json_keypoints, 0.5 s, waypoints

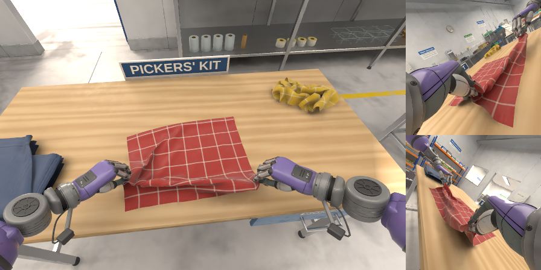R 338 -186 886, 32 39 -86, 55 66 50, 0, tips 15 44 124, 22 56 127, 5 44 122, -12 47 122. L 387 193 857, 33 -40 -85, -63 58 -52, 0, tips 14 -45 125, 22 -53 126, 4 -49 125, -13 -47 122. Base. Head -5 52. Camera 123 -6 1384, 61 -5 -79, -9 -100 0
{"right": {"points": [299.9, -232.5, 989.9, 332.8, -192.7, 881.1, 343.9, -179.4, 891.1], "thumb": [15.4, 44.5, 123.9], "index": [22.4, 56.0, 126.6], "middle": [5.4, 44.4, 121.7], "ring": [-12.3, 46.8, 121.9]}, "left": {"points": [346.9, 241.2, 959.3, 380.7, 198.9, 851.8, 393.3, 187.3, 862.2], "thumb": [14.1, -44.6, 125.0], "index": [22.3, -52.9, 126.5], "middle": [4.5, -48.8, 125.3], "ring": [-12.9, -47.1, 121.6]}, "base": [0.0, 0.0, 0.000], "head": [-0.086, 0.908]}

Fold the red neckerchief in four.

{"right": {"points": [290.4, -231.6, 977.2, 323.2, -191.8, 868.4, 334.3, -178.5, 878.5], "thumb": [20.6, 81.0, 101.5], "index": [18.7, 28.6, 113.3], "middle": [4.9, 40.2, 118.3]}, "left": {"points": [333.2, 235.2, 952.0, 369.7, 198.4, 843.3, 382.0, 186.3, 853.4], "thumb": [21.0, -87.0, 100.3], "index": [17.8, -23.7, 111.1], "middle": [4.9, -36.7, 117.6], "ring": [-12.9, -47.0, 121.6]}, "head": [-0.089, 0.906]}
